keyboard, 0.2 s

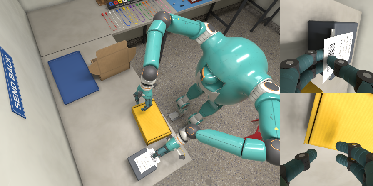R 47 810 368, -11 97 -23, 72 -8 -69, 30, tips 0 -24 145, 12 23 147, -12 23 147. L 126 875 112, -67 64 -37, -56 -77 -31, 0, tips 0 9 145, 12 -5 146, -12 -5 146. Base. Camera 956, 4 88 48, 100 -5 0

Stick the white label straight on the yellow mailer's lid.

L> a1 r4 s1
